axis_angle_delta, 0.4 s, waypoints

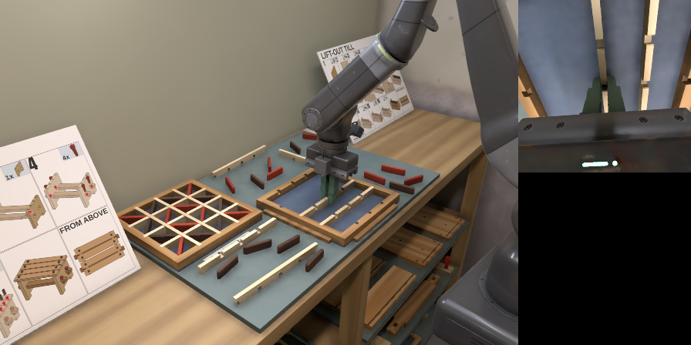R 498 29 32, 0 1 -100, -99 -10 0, 7. Base. Camera -85 767 575, 66 -59 -46, -67 -74 -1

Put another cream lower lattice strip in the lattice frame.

position: 0.0 0.0 0.2; gripper: 1.9
